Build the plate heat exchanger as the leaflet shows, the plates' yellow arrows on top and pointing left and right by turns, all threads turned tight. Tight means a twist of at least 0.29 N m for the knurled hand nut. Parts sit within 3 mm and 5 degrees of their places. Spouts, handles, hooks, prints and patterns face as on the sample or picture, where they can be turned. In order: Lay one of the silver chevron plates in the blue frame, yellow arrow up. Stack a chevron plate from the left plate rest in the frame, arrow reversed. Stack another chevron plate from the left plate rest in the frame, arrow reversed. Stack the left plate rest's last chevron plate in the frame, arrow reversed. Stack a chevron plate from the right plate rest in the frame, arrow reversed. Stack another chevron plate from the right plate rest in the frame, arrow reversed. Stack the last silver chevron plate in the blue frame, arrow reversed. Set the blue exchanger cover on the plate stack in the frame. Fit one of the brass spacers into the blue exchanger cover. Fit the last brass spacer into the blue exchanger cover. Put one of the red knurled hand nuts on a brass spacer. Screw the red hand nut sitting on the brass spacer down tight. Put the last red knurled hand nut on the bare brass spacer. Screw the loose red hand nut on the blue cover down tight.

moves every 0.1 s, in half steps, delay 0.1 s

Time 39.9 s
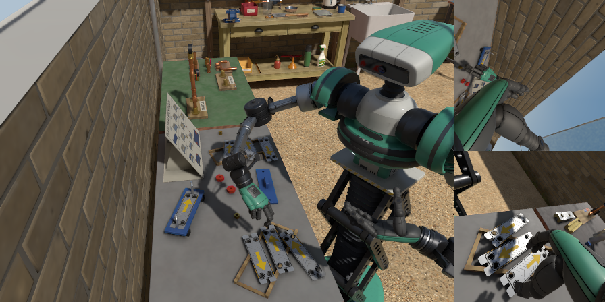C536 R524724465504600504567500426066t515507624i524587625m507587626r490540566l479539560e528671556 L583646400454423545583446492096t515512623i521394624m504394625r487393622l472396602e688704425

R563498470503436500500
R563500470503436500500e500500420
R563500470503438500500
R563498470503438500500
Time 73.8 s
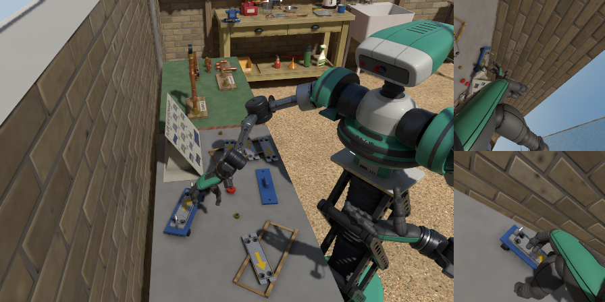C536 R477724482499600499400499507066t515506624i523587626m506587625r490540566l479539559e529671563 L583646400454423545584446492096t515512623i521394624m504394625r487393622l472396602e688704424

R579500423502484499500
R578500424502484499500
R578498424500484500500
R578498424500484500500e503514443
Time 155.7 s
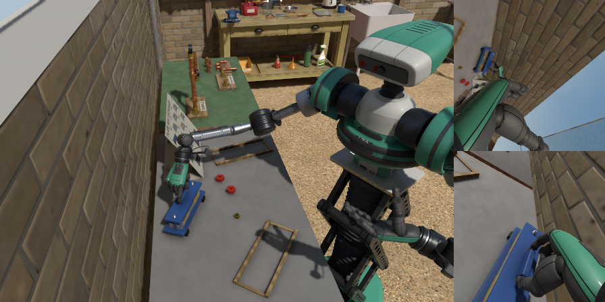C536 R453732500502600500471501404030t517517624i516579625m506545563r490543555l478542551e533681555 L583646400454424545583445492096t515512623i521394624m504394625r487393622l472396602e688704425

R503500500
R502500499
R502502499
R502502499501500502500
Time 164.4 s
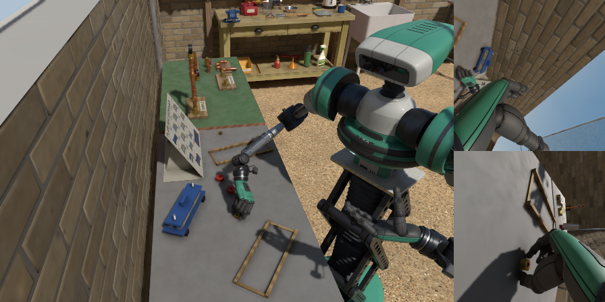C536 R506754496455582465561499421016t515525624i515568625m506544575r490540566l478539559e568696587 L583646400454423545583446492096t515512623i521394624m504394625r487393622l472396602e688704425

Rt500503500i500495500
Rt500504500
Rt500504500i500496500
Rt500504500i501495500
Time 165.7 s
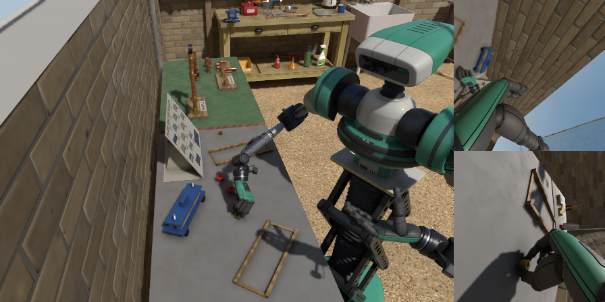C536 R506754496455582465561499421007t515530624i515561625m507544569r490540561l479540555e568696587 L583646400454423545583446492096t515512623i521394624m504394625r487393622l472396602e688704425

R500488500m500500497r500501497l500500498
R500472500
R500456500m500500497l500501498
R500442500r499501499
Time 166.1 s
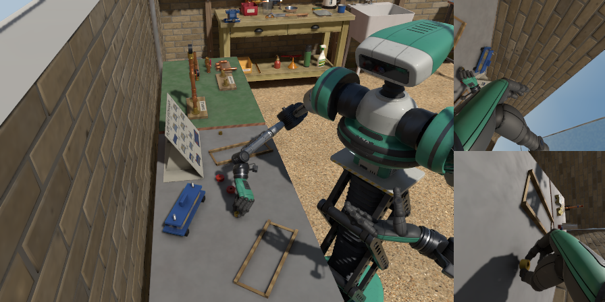C536 R506750496455582465561500421007t515531624i515561625m507544566r491541558l479540553e567695588 L583646400454423545583446492096t515512623i521394624m504394625r487393622l472396602e688704425

R499430498
R499424498t502515496m500501498r499501499l500501499
R499424498
R492430496
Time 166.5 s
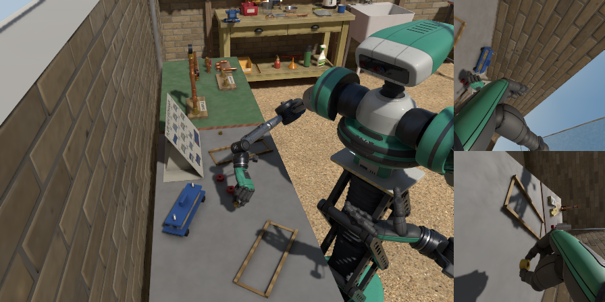C536 R506736496455582465561500421008t515530624i515561625m507545563r490542556l478541551e565691591 L583646400454423545583446492096t515512623i521394624m504394625r487393622l472396602e688704425

R478438492499504498500
R455454485499508498500
R433472477500512500500
R415486471500514500500
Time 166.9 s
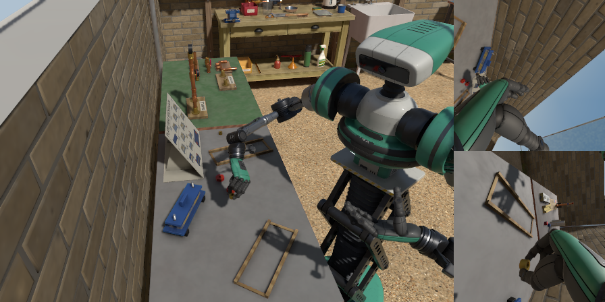C536 R501725494455582466559499419008t516530624i515561625m507545562r490542556l478542551e560687591 L584646400454423545584446492096t515512623i521394624m504394625r487393622l472396602e688704425

R404494467497516500500
R400498465498518501500
R398500467498518501500
R398500467498520501500
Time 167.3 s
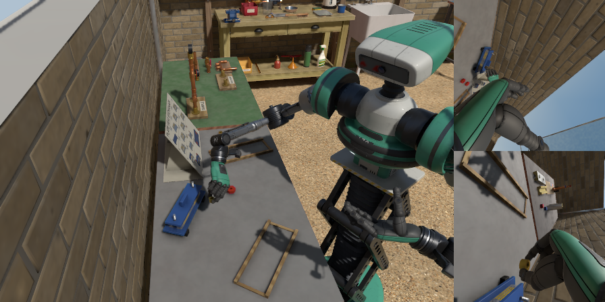C536 R479724487451583472548499412008t516530624i515561625m507545562r490542556l478542551e550689579 L583646400454423545583445492096t515512623i521394624m504394625r487393622l472396602e688704425

R397500465498520501500
R400500465498518501500
R407504467498516501500
R423510472500514503500
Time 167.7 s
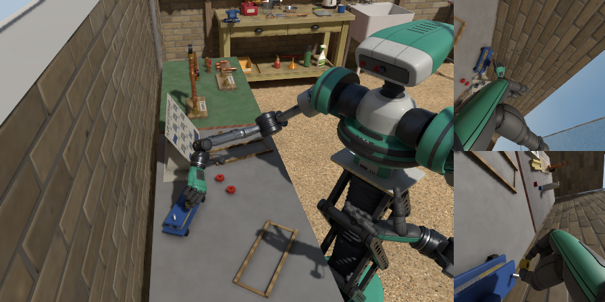C536 R458724480448582478536497407008t516530624i515561625m507545562r490542556l478542551e540689562 L583646400454423545583445492096t515512623i521394624m504394625r487393622l472396602e688704425

R442516480501512502500
R464520488
R483518495498504501500
R496512498
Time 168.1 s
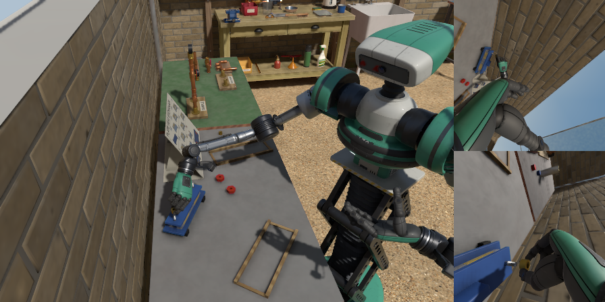C536 R447728476447583481530498405008t516530624i515561625m507545562r490542556l478542551e535685549 L583646400454423545583445492096t515512623i521394624m504394625r487393622l472396602e688704425

hold
hold
hold
R500502500503500500500
R500504500
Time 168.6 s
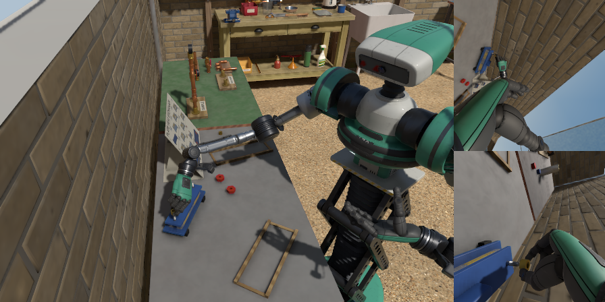C536 R447729476446582481529497404008t516530624i515561625m507545562r490542556l478542551e535686549 L583646400454423545583446492096t515512623i521394624m504394625r487393622l472396602e688704425

R500506500503500500500
R500506500503502500500
R500504500
R502504499
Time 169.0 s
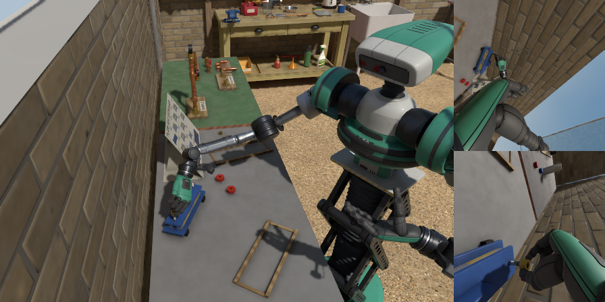C536 R447730476446582483529499404008t516530624i515561625m507545562r490542556l478542551e535686548 L583646400454423545583446492096t515512623i521394624m504394625r487393622l472396602e688704425

R503508500
R501508502t500515495r500501499
R500508500
R500506500
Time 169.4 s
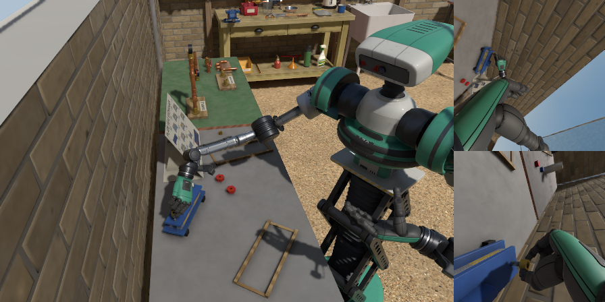C536 R447731476446582484528500404008t516530624i515561625m507545562r490542556l478542551e535686548 L583646400454423545583446492096t515512623i521394624m504394625r487393622l472396602e688704425

hold
hold
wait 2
R500502500
R500506500
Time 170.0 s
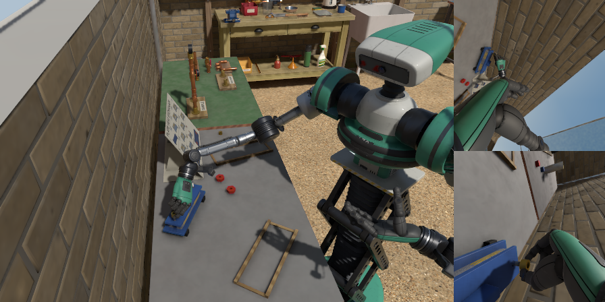C536 R447732476446582484528500404008t515531624i515561625m507545562r490543556l478542551e535686548 L583646400454423545583446492096t515512623i521394624m504394625r487393622l472396602e688704425

R500508500
R500508500
R500510500
R501510502498498501500
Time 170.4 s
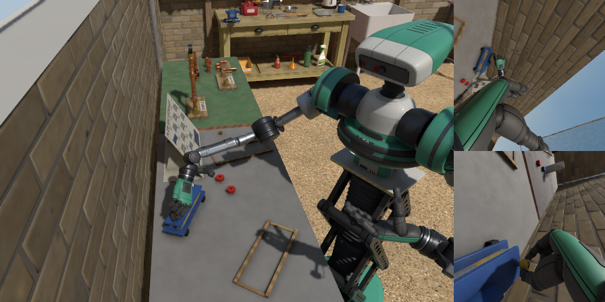C536 R447734476446582484528500404008t515531624i515561625m507545562r490543556l478542551e535686547 L583646400454423545583446492096t515512623i521394624m504394625r487393622l472396602e688704425

R501510502
R501510502
R500510500499500498500
R500510500
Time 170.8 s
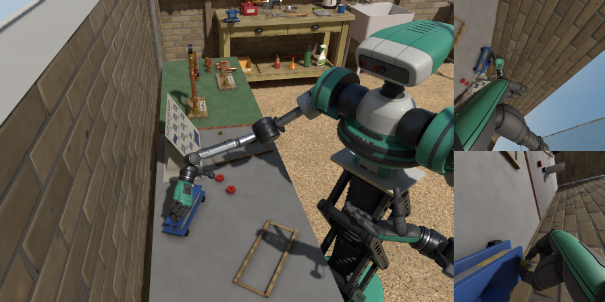C536 R447736477446582482529499404008t515531624i515561625m507545562r490543556l478542551e536687547 L583646400454423545583446492096t515512623i521394624m504394625r487393622l472396602e688704425

R500510500
R500508500
R501506502
R501506502
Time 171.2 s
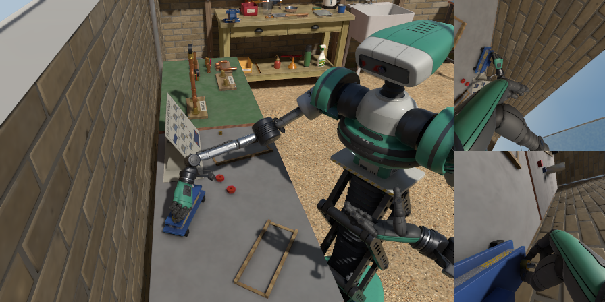C536 R447738476446582482529498404008t515531624i515561625m507545562r490543556l478542551e536687546 L583646400454423545584446492096t515512623i521394624m504394625r487393622l472396602e688704425

R500500500500500500500t503515496
hold
hold
hold
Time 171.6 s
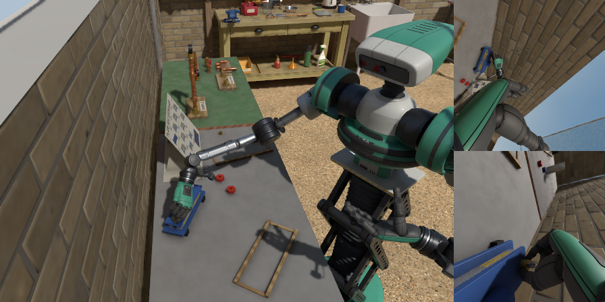C536 R447738476446582482529498404008t515531624i515561625m507545562r490543556l478542551e536687546 L583646400454423545583446492096t515512623i521394624m504394625r487393622l472396602e688704425

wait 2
Rt502514496i502487496
Rt501506498i501494498
Rt500499500i500501500
hold
Rt500498500i500501500
Rt500498500i500501500
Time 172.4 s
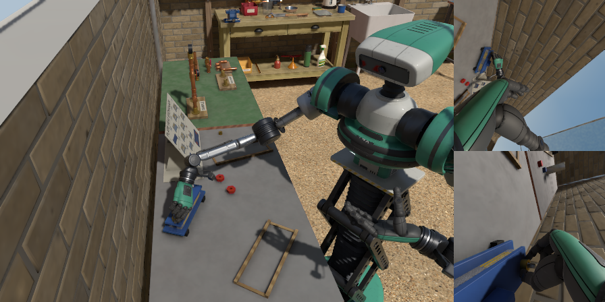C536 R447738476446582482529498404010t515530624i515563625m507545562r490543556l478542551e536687546 L583646400454423545583446492096t515512623i521394624m504394625r487393622l472396602e688704425

Rt501496500i500503500
Rt501495500i500506500m500499505r500498504l500499504
Rt501494501i500507500m500499504r500499503l500499503
Rm500499508r500498507l501498505
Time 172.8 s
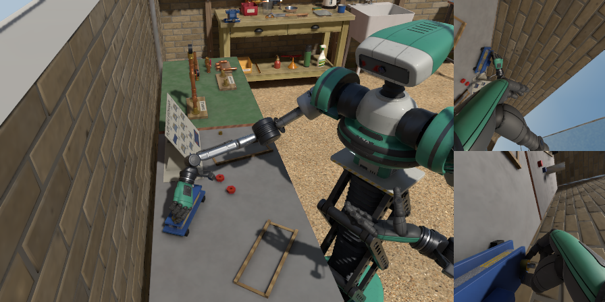C536 R447738477446582482529498404014t515526624i515566625m507545563r490542556l478541551e536687546 L583646400454423545583446492096t515512623i521394624m504394625r487393622l472396602e688704425

Rt501496501i500501500m499499507r500499504l500500503
Ri500499500m499500506l500501503
Rm500500503r500500502l500500502
Rt502499500m500500502r500500502
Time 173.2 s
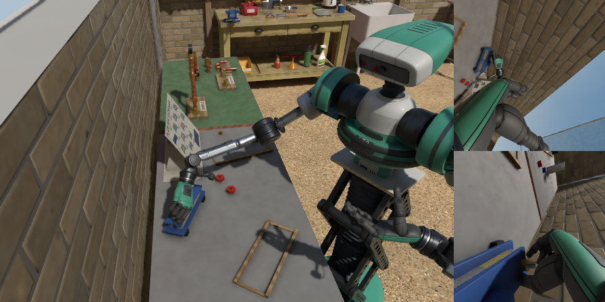C536 R447738476446582482529498404019t514523625i515570625m506543572r490540562l478540556e536687546 L583646400454423545584446492096t515512623i521394624m504394625r487393622l472396602e688704425

Rr500500502
Rr500500502l501500501
Rt502500500r500500502
R500494500
R500486500l500499501
R501470502t501501500
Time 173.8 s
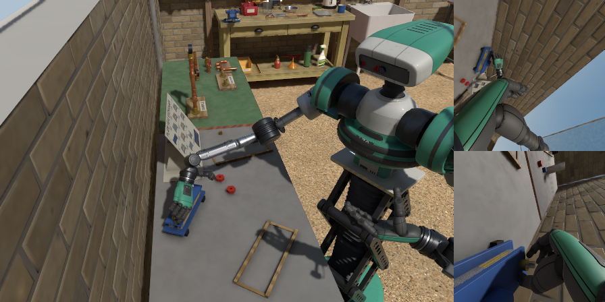C536 R447737477446582482529498404019t516522625i515570625m506543574r490540566l479540559e536687546 L583646400454423545583446492096t515512623i521394624m504394625r487393622l472396602e688704425

R501454504t499502500
R503448516500504500500
R507450531500506500500
R513464554500510500500
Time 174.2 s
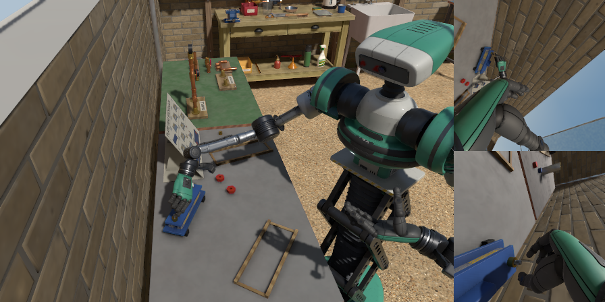C536 R448728479446582483528498404017t515524624i515570625m506543574r490540566l478539559e535686550 L583646400454423545583446492096t515512623i521394624m504394625r487393622l472396602e688704425

R518478576500516500500
R521492596500520500500
R522498603500520500500
R523500605499520498500
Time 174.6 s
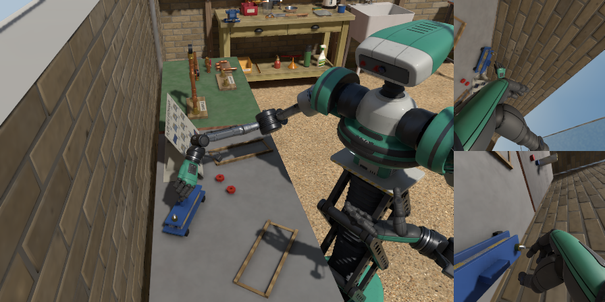C536 R451724496444582490516499401017t515524624i515570625m506543574r490540566l478539559e540688566 L583646400454423545583446492096t515512623i521394624m504394625r487393622l472396602e688704424

R525500604500520500500
R525500604500522500500
R525500604502522499500
R526500605502520499500
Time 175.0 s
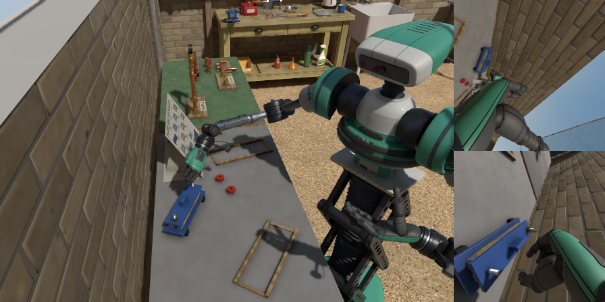C536 R456724518443582498501498400017t515524624i515570625m506543574r490540566l478539559e550685584 L583646400454423545583446492096t515512623i521394624m504394625r487393622l472396602e688704424

R524502606502520499500
R524504606502522499500
R523504605502522499500
R523504608502522499500
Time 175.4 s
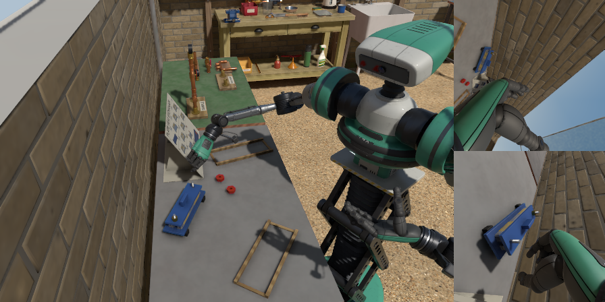C536 R461724537443582506488499401017t515524624i515570625m506543574r490540566l478539559e562682597 L583646400454423545583446492096t515512623i521394624m504394625r487393622l472396602e688704424

R523504608502522499500
R523504608502522499500
R523504608502522499500
R524504609502522499500
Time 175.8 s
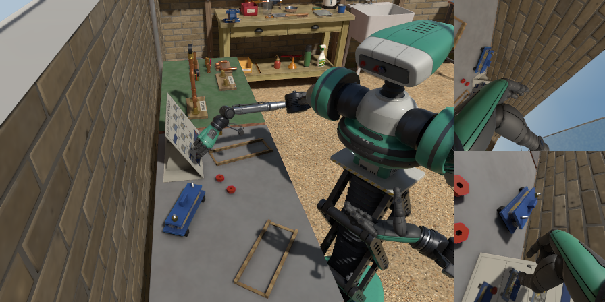C536 R466724559445582514473499404017t515524624i515570625m506543574r490540566l478539559e575684601 L583646400454423545583446492096t515512623i521394624m504394625r487393622l472396602e688704424

R524506606500522500500
R524504606500522500500
R524504606502522499500
R524504606502522499500
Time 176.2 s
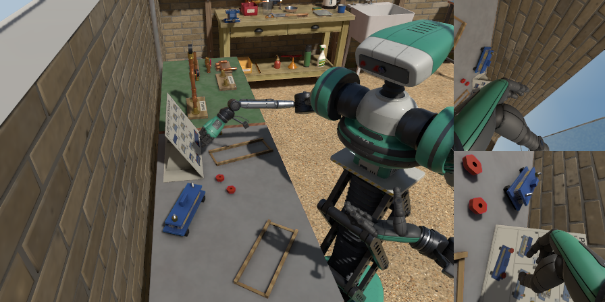C536 R471724585448582524457499410017t515524624i515570625m506543574r490540566l478539559e586686603 L583646400454423545583446492096t515512623i521394624m504394625r487393622l472396602e688704424

R523502605502522499500
R522502606502522499500
R522502606502522499500
R523504605500522500500
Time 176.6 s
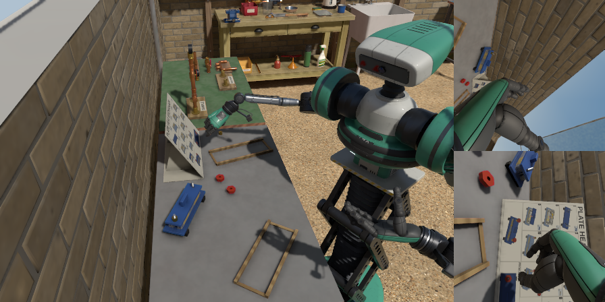C536 R476725604452582531445500416017t515524624i515570625m506543574r490540566l478539559e592686603 L583646400454423545583446492096t515512623i521394624m504394625r487393622l472396602e688704425

R523502605500522500500
R523502605502522499500
R522502606503522500500
R521504602503522500500
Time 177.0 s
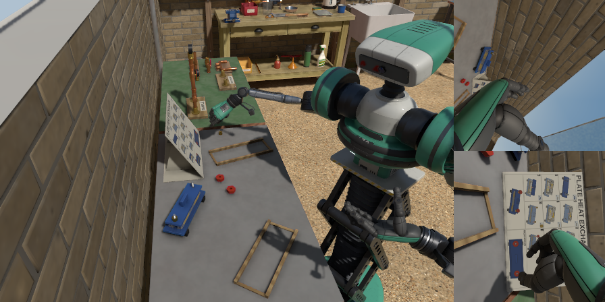C536 R481725627458583538433500426017t515524624i515570625m506543574r490540566l478539559e594685604 L583646400454423545583446492096t515512623i521394624m504394625r487393622l472396602e688704425

R521508596502520499500
R517516581500516500500
R514526561500512500500
R506538536503508500500
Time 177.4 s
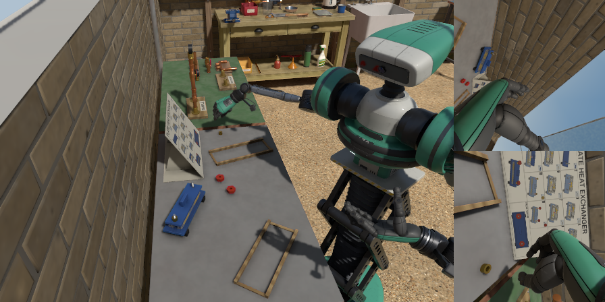C536 R486728648464582544423500437017t515524624i515570625m506543574r490540566l478539559e593684604 L583646400454423545583446492096t515512623i521394624m504394625r487393622l472396602e688704425

R504548517
R502556506500502500500
R503558500
R500554497
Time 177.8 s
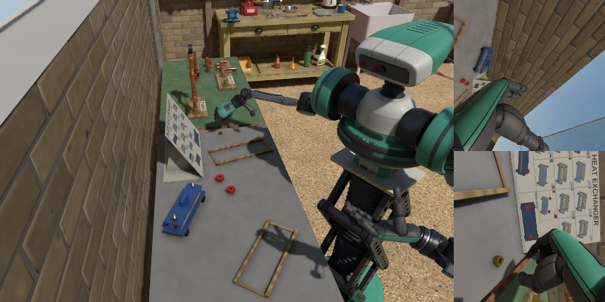C536 R487738652465582545421500439017t515524624i515570625m506543574r490540566l478539559e590687603 L583646400454423545583446492096t515512623i521394624m504394625r487393622l472396602e688704425

R499548498
R500536500
R500522500
R500512500
